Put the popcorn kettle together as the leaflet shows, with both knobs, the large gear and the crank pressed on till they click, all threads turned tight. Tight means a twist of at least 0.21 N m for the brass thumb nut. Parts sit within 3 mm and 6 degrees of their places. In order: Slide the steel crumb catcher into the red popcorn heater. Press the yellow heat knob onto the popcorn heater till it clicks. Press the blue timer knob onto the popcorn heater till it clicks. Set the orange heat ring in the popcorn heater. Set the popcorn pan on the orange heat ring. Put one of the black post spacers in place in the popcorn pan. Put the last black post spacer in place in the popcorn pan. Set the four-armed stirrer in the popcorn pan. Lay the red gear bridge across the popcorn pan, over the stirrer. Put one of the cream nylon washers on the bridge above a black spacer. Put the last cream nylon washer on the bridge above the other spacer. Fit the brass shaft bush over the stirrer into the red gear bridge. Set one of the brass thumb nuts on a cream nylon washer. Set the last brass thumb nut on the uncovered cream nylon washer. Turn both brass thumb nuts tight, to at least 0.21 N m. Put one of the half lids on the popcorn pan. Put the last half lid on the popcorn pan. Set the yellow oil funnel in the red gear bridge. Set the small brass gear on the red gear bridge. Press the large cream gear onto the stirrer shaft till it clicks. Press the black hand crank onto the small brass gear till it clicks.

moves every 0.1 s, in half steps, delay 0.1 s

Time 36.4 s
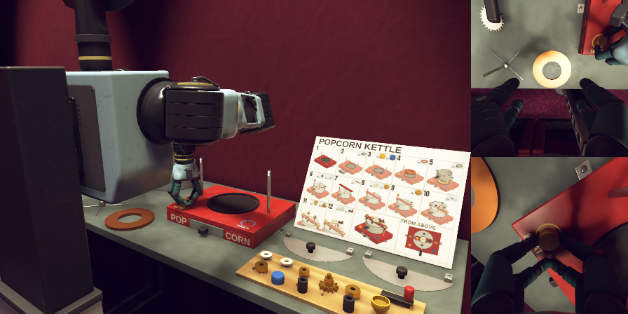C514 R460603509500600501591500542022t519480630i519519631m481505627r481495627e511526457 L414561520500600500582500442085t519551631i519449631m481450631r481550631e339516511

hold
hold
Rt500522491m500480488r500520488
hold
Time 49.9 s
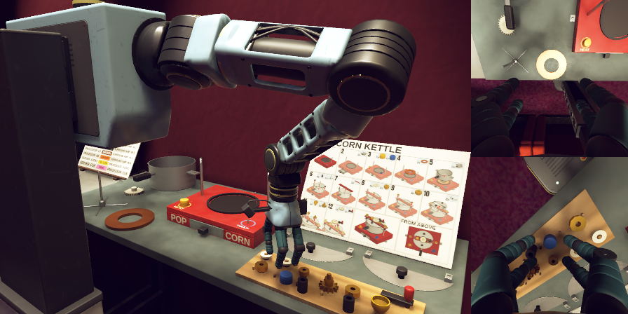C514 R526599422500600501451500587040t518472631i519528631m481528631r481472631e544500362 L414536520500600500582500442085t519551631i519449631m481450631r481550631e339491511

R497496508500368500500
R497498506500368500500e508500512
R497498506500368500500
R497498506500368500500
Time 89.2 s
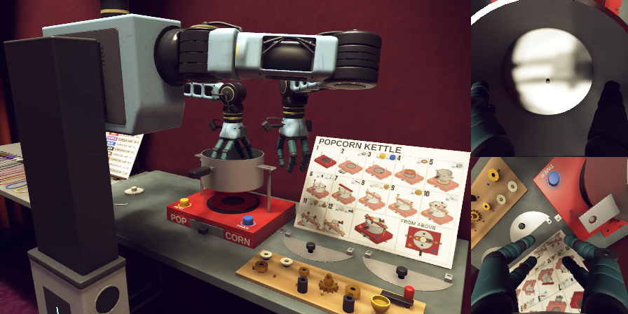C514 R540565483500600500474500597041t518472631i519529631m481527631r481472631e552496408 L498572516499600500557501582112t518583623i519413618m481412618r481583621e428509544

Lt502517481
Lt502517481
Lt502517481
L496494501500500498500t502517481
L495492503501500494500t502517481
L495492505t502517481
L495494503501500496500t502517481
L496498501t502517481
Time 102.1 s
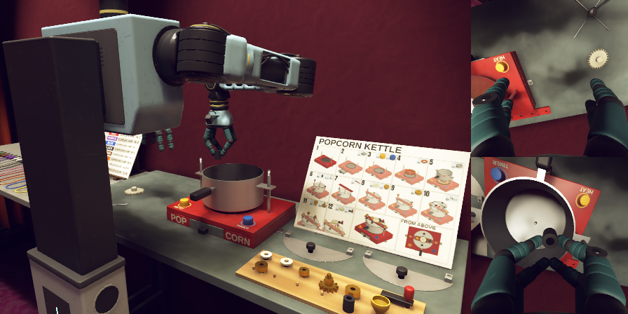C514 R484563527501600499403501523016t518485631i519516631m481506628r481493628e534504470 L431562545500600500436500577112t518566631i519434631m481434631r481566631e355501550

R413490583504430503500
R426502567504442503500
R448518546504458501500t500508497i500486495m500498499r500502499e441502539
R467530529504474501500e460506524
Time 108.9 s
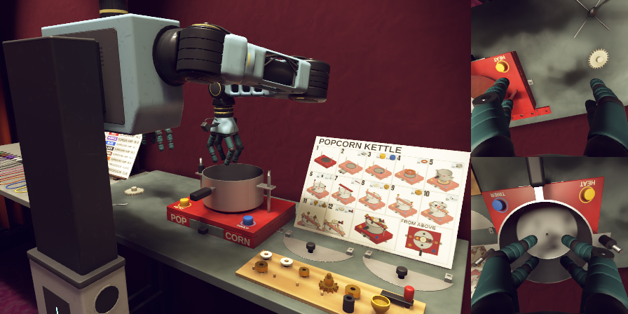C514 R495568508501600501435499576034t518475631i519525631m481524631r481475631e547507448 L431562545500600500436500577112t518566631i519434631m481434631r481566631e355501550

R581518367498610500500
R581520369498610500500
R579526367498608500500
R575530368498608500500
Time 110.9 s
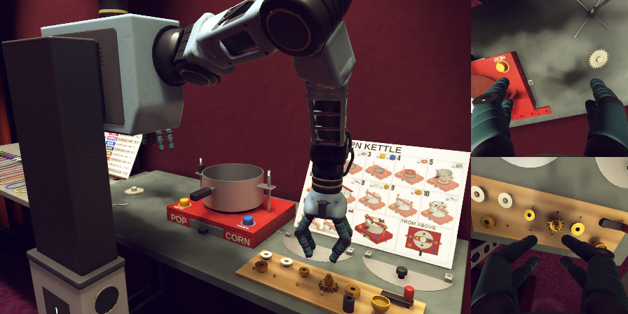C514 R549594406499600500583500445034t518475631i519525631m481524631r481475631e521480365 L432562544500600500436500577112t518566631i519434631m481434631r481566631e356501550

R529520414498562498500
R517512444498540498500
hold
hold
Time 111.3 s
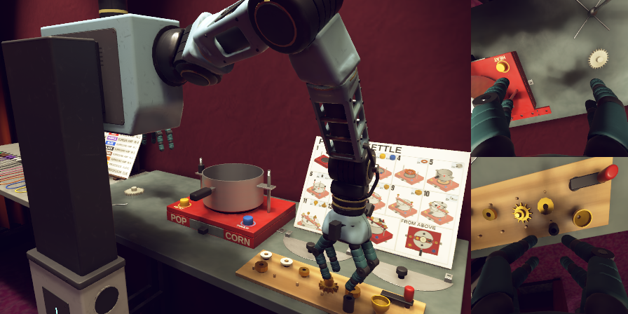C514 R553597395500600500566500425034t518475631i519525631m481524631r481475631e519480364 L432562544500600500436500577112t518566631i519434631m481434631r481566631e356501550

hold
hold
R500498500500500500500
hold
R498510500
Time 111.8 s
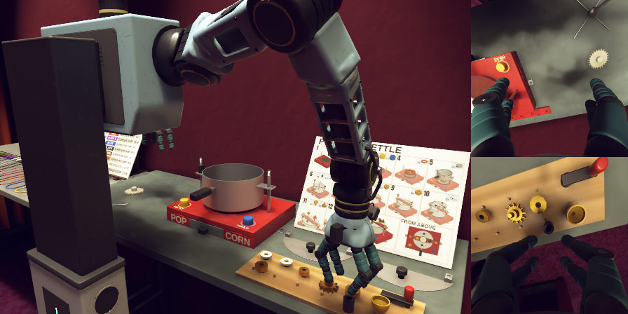C514 R553597394500600499564500423034t518475631i519525631m481524631r481475631e519480364 L432562544500600500436500577112t518566631i519434631m481434631r481566631e356501550

R498528500e517520507
R498548500e527530511
R500564502502502500500
R500566500
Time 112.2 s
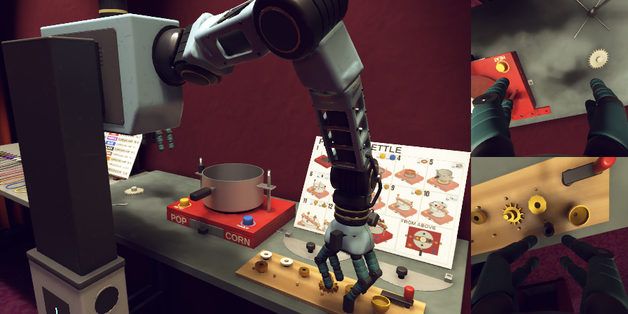C514 R553604395500600500564500423034t518475631i519525631m481524631r481475631e523484366 L432562544500600500436500577112t518566631i519434631m481434631r481566631e356501550

R498558500
R498542498500500500500
R496524499
hold
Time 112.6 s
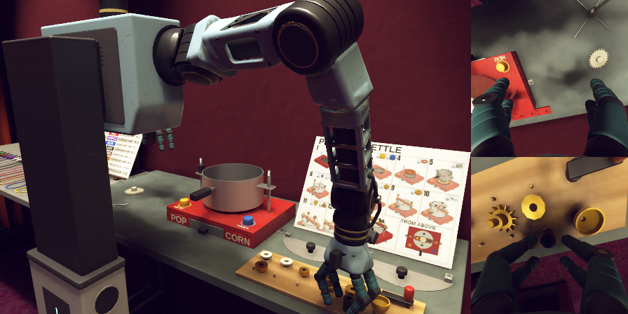C514 R553611395499600500564501423034t518475631i519525631m481524631r481475631e528488369 L432562544500600500436500577112t518566631i519434631m481434631r481566631e356501550

hold
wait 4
R496498501
hold
hold
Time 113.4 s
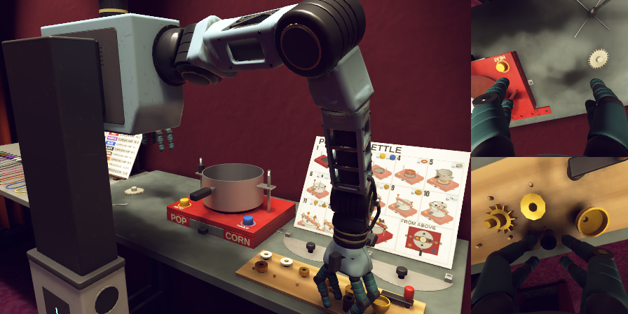C514 R553611395499600500564501423034t518475631i519525631m481524631r481475631e529488369 L432562544500600500436500577112t518566631i519434631m481434631r481566631e356501550

hold
R498500500
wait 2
Rt500506500i500494500m500494500r500506500
Rm500490500r500510500
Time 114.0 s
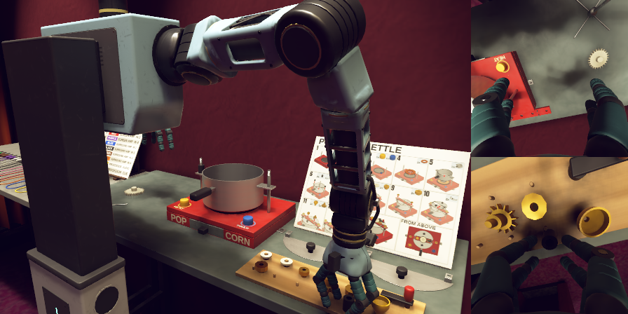C514 R553611395499600500564501423032t518476631i519524631m481524631r481476631e529488369 L432562544500600500436500577112t518566631i519434631m481434631r481566631e356501550

Rt500506500i500494500m500495500r500505500
Rt500506500i500494500m500495500r500505500
Rt500502499i500497499r500502499
Rt500505498i500492497m500492497r500509497
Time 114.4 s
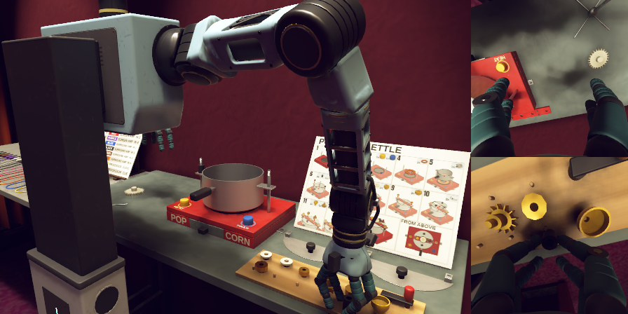C514 R553611395499600500564501423019t518483631i519518632m481517631r481483631e529488370 L432562544500600500436500577112t518566631i519434631m481434631r481566631e356501550

Rt500508497i500486495m500487495r500514495
Rt500511496i500484494m500485494r500516494
Rr500511495
R498496500t500511496i500484494r500507497
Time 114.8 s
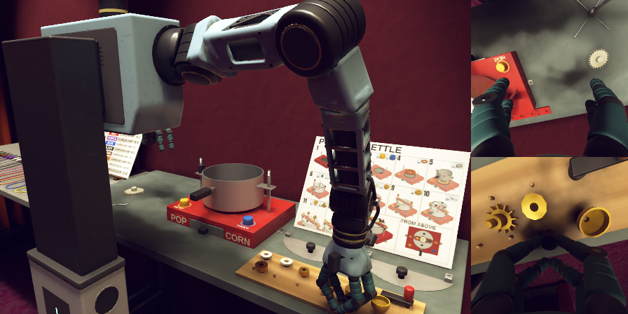C514 R553611395499600500564501423016t518484630i519516631m481506627r481494627e529488370 L432562544500600500436500577112t518566631i519434631m481434631r481566631e356501550

R498478500
R496456501
R494436511500496500500
R490424525500492500500
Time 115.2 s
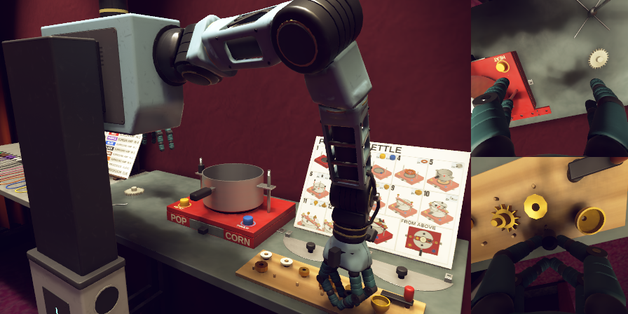C514 R553606395499600500564500423015t518485630i519516631m481506627r481494627e525485367 L432562544500600500436500577112t518566631i519434631m481434631r481566631e356501550

R484426548500484500500
R478432573500478500500
R471440599500470500500e494496497
R468444616500464500500
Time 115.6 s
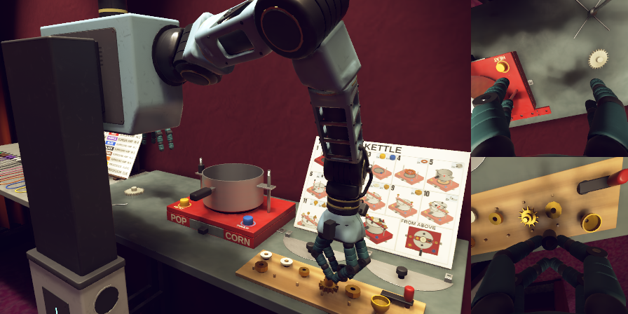C514 R550596405500600500571500430015t518485630i519516631m481506627r481494627e522481365 L431562544500600500436500577112t518566631i519434631m481434631r481566631e356501550

R465446626500460500500
R462446630500458500500
R462446632502458500500
R462446632502458500500
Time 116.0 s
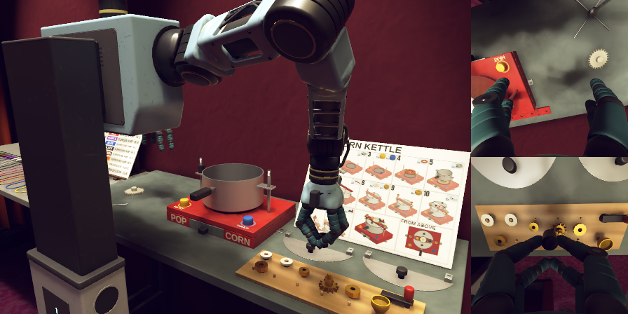C514 R544586427500600499586500449015t519485630i519516631m481506627r481494627e526484368 L432562544500600500436500577112t518566631i519434631m481434631r481566631e356501550

R462446632502460502500
R462446632500460502500
R462446630500460500500
R462446632500458500500
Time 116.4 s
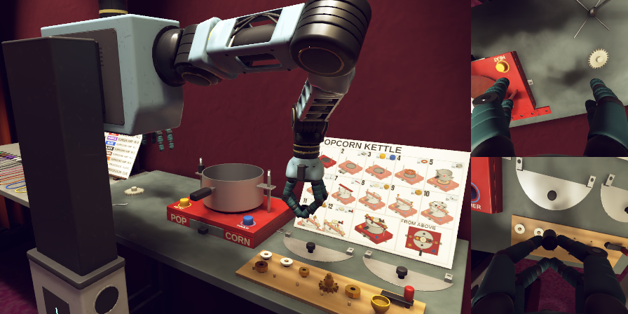C514 R539579445499600499594500466015t519485630i519516631m481506627r481494627e536490377 L432562544500600500436500577112t518566631i519434631m481434631r481566631e356501550

R462446630502458500500
R462446632502458500500
R462446630502460500500
R462446632500460500500e556532629
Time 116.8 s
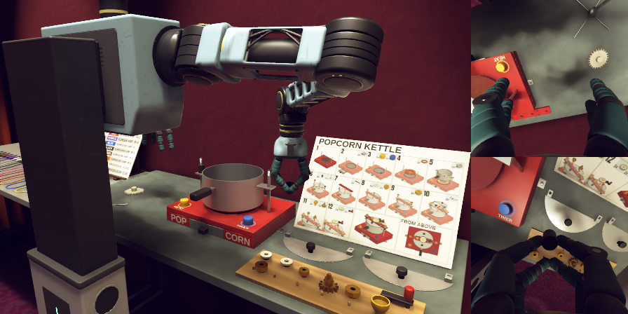C514 R534571465499600499599501487015t519485630i519516631m481506627r481494627e547497392 L432562544500600500436500577112t518566631i519434631m481434631r481566631e356501550

R463448626500460500500e544524635
R464452620500462500500e535512630
R468466604502468500500
R474482585502474500500
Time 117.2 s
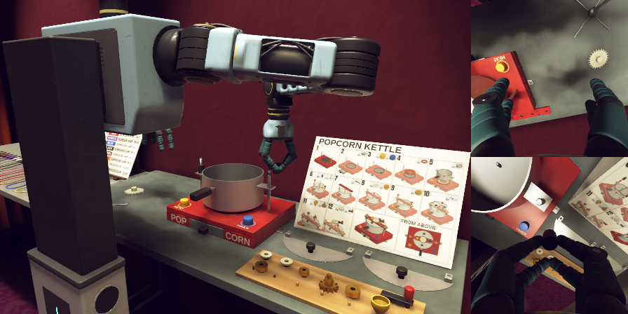C514 R528564484499600499600501507015t519485630i519516631m481506627r481494627e553500412 L432562545500600500436500577112t518566631i519434631m481434631r481566631e356501550

R482504560502480500500
R488518538
R493520519
hold
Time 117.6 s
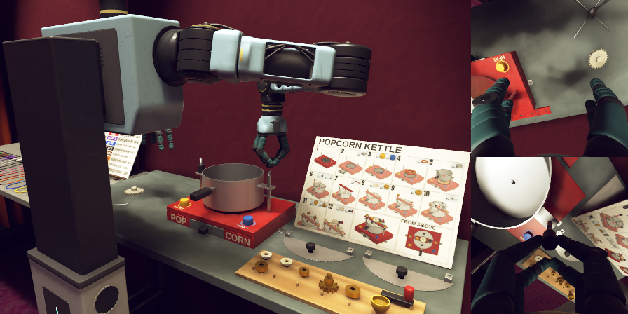C514 R526566492499600499599501516015t519485630i519516631m481506627r481494627e553501421 L431562545500600500436500577112t518566631i519434631m481434631r481566631e355501550

hold
hold
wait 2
R498500498500498500500
hold
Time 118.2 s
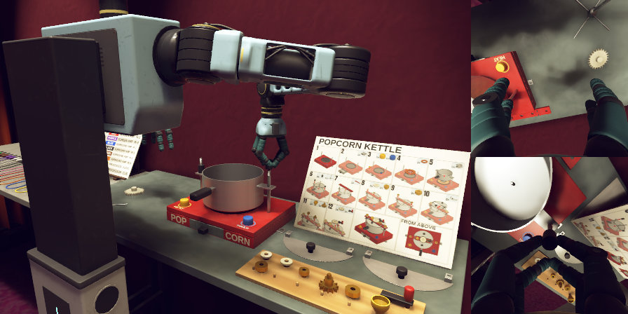C514 R526566492499600499599501516015t519485630i519516631m481506627r481494627e553502422 L431562545500600500436500577112t518566631i519434631m481434631r481566631e355501550

hold
hold
R500496498502500498500
hold
R501498496
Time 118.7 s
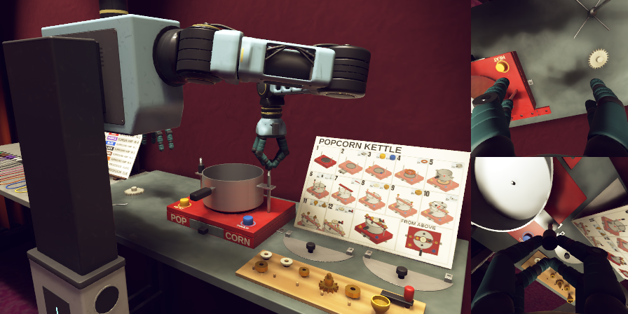C514 R526566492499600499599501517015t519485630i519516631m481506627r481494627e553502421 L431562545500600500436500577112t518566631i519434631m481434631r481566631e355501550

R499506496502500498500
R498510498t500509497i500483493m500493497
R498514498
hold
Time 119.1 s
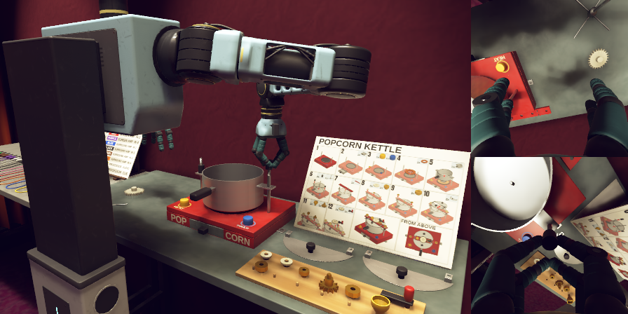C514 R526567492500600500599500517015t519485630i519516631m481506627r481494627e553502421 L431562544500600500436500577112t518566631i519434631m481434631r481566631e355501550

hold
hold
hold
hold
R498510498
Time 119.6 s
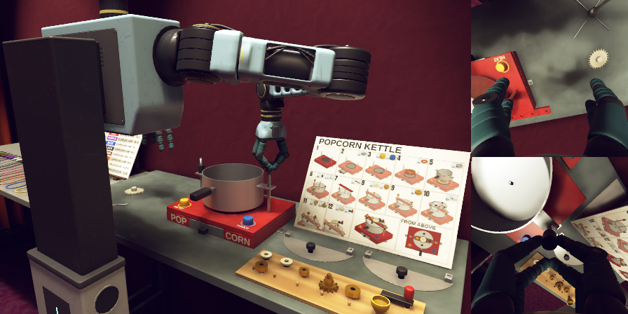C514 R526568492500600501599500517015t519484630i519516631m481506627r481494627e553502421 L431562544500600500436500577112t518566631i519434631m481434631r481566631e355501550

R498520498
R498534498
R500544498
R500548498
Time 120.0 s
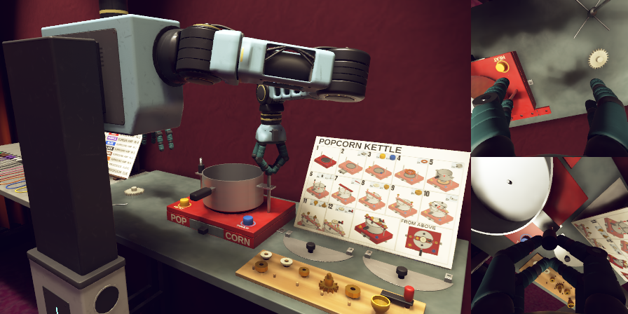C514 R526572492500600500599500517015t519484630i519516631m481506627r481494627e553504421 L431562545500600500436500577112t518566631i519434631m481434631r481566631e355501550

R498546498
R498538498
R498528498
R500518498
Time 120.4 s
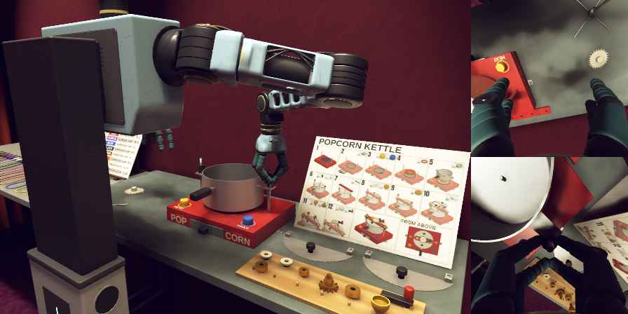C514 R526579492500600500599500517015t519484630i519516631m481506627r481494627e553506422 L431562545500600500436500577112t518566631i519434631m481434631r481566631e355501550

hold
hold
R498500498
hold
hold
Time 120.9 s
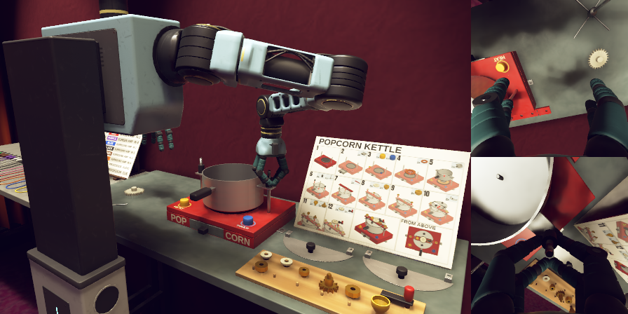C514 R526580492500600500599500517015t519484630i519516631m481506627r481494627e552507422 L431562545500600500436500577112t518566631i519434631m481434631r481566631e355501550

Rt500505499i500491497m500497499r500503499
Rt500499500i500499500m500499500r500499500
Rt500498500i500502500m500502500r500498500
Rt500496500i500504500m500504500r500496500
Rt500492500i500509500m500512501r500488501
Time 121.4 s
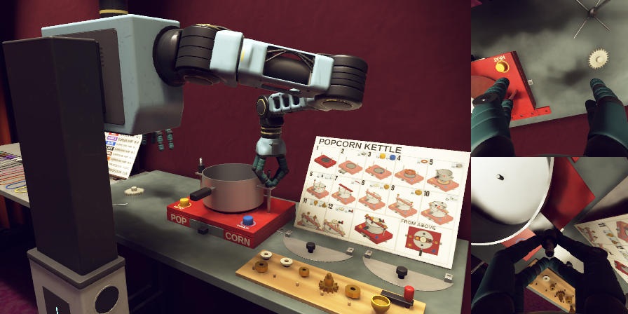C514 R526580492500600501599500517019t519482631i519518631m481507628r481492628e552507422 L431562545500600500436500577112t518566631i519434631m481434631r481566631e355501550

Rt500492500m500514502r500486502
Rt500496500i500505500m500513503r500487503
Rt500499500r500492502
R498496498m500505501r500495501 L496500499t500494500i500506500m500506500r500494500
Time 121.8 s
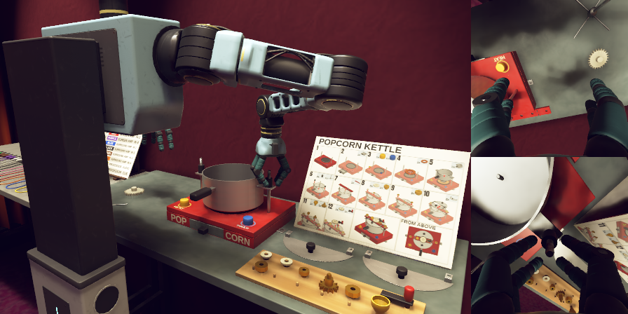C514 R526580492500600501599500517034t519475631i519525631m481522630r481478630e552507422 L431562545500600500436500577112t518566631i519434631m481434631r481566631e355501550

R498476498 L480504509t500488500i500512500m500512500r500488500
R499452496m500502500 L458510519t500488500i500512500m500512500r500488500
R500428490 L428516533t500489500i500511500m500512500r500489500
R497416479 L400524538t500489500i500511500m500511500r500489500
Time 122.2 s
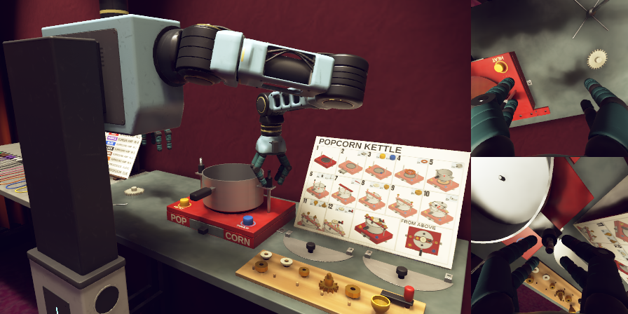C514 R526576492500600501599500517034t519475631i519525631m481524631r481476631e553505421 L428563546500600500436500577093t518555631i519445631m481445631r481555631e351500547

R497420457 L378528537t500489500i500511500m500512500r500489500
R498434437498500500500 L365532530t500489500i500511500m500512500r500489500
R498454425 L358534515t500489500i500511500m500511500r500489500
R500470427 L356534498t500489500i500511500m500511500r500489500
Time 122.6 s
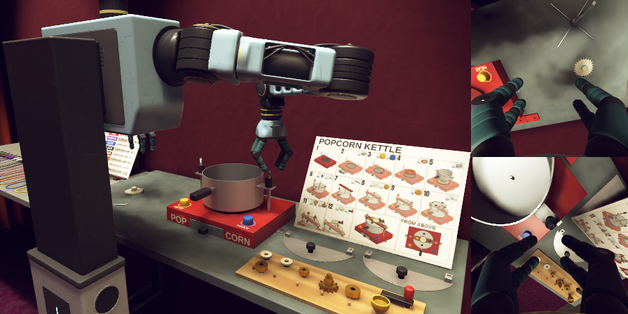C514 R526564486501600501599499517034t519475631i519525631m481525631r481475631e553501412 L410567552500600500436500577068t518541631i519457631m481458631r481543631e336495534

R499484447 L361532483t500489500i500511500m500512500r500488500e426448386
R499492469 L371530470t500488500i500512500m500512500r500488500e443450391
L392524466500500500500t500488500i500512500m500512500r500488500e458460402
L416520468t500489500i500513500m500512500r500487500e474464425
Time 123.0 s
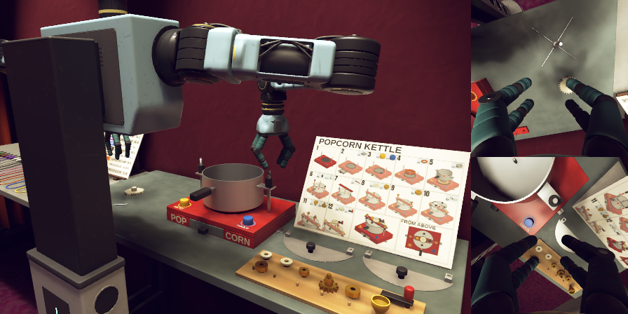C514 R526561478500600500599499517034t519475631i519525631m481525631r481475631e552499406 L387573549500600500436500577038t518526631i519472632m481472631r481528631e325487517

L447512477t500494500i500506500m500506500r500494500e486480451
Lt500496500i500506500m500506500r500494500e492488474
Lt500496499i500506499m500505499r500495499
Lt500492497i500512496m500512496r500488496
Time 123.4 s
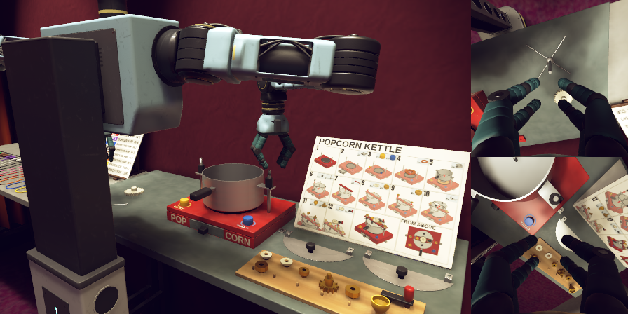C514 R526561478500600500599500517034t519475631i519525631m481525631r481475631e552499406 L381575547501600500436500577023t518519631i519479632m481480631r481520631e323484511

Lt500500499i500502500m500501500r500498500
Lt500502501
hold
hold
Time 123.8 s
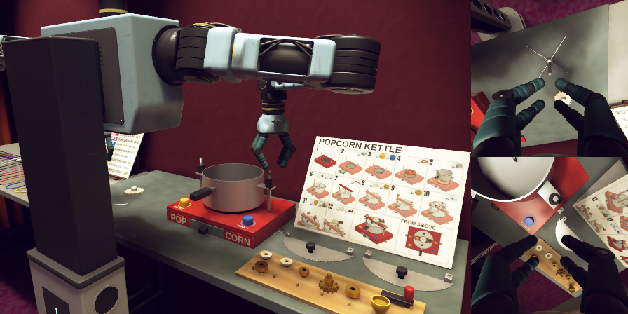C514 R526562478500600500599500517034t519475631i519525631m481525631r481475631e552499406 L381575546500600500436500577017t518517631i519484631m481483631r481516631e323484511

R501498496 L500498498i500499500
Lr500501500
hold
R501500496
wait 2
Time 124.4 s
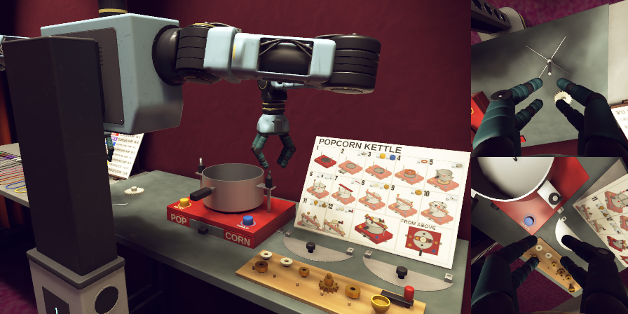C514 R526562478500600500599500517034t519475631i519525631m481525631r481475631e552499406 L381575547500600500436500577019t518518631i519482631m481482631r481518631e323484511

hold
L499518496
L499536496
L499558496
L501566496
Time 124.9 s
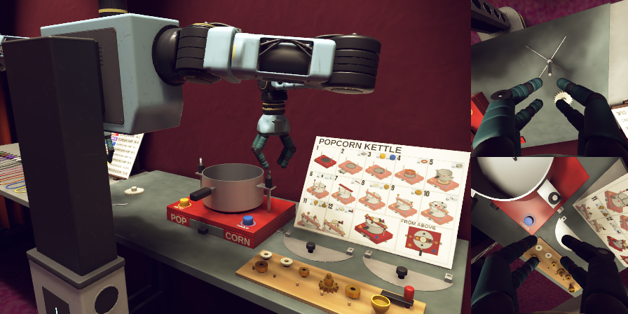C514 R526562478500600500599500517034t519475631i519525631m481525631r481475631e552499406 L381579546500600500436500577019t518518631i519482631m481482631r481518631e324485513

L499562496
L499550496
L499532496
L501516496502502500500
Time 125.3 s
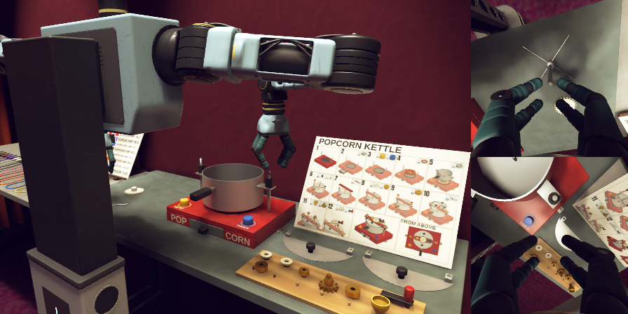C514 R526562478500600500599500517034t519475631i519525631m481525631r481475631e552499406 L381588546500600500436500577019t518518631i519482631m481482631r481518631e326487518

hold
hold
hold
hold
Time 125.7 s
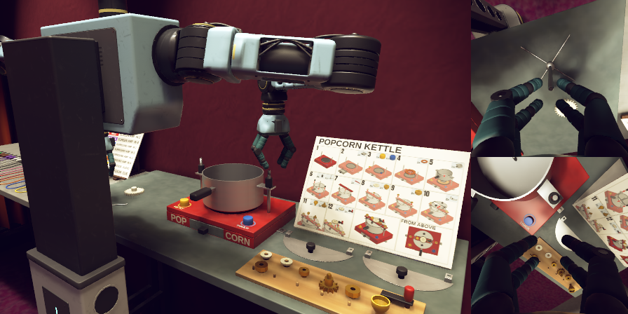C514 R526562478500600500599500517034t519475631i519525631m481525631r481475631e552499406 L381588546500600500436500577019t518518631i519482631m481482631r481518631e326487519

Lt500494500i500505500m500505500r500495500
L498498500500498500500
Lt500494500i500505500m500505500r500495500
Lt500494500i500505500m500505500r500495500
Lt500494500i500505500m500505500r500495500
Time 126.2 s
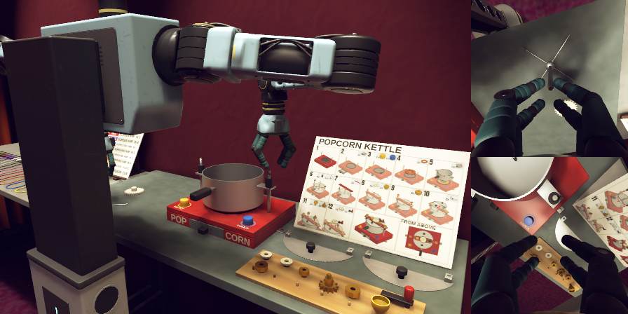C514 R526562478500600500599500517034t519475631i519525631m481525631r481475631e552499406 L381588546500600500436500577009t518512632i519487631m481487631r481513631e326487519

L500500498t500494500i500505500m500505500r500495500
Lt500499499i500500499m500505500r500495500
Li500500499m500505500r500495500
Lt500494497i500508497m500504498r500496498
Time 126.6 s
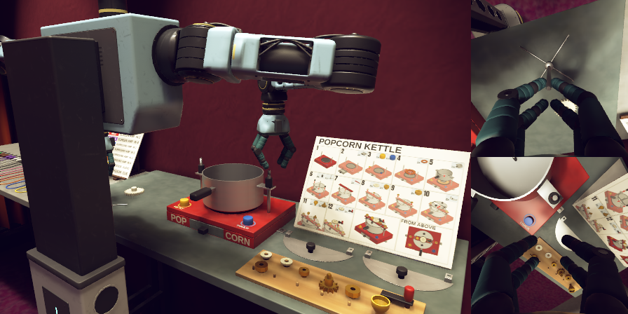C514 R526562478500600500599500517034t519475631i519525631m481525631r481475631e552499406 L381588546500600500436500577005t518509632i519488632m481492631r481508631e326487519

Lt500489496i500515494m500511494r500489494
Lt500485493i500521490m500517490r500483490
Lt500485493i500522489
hold
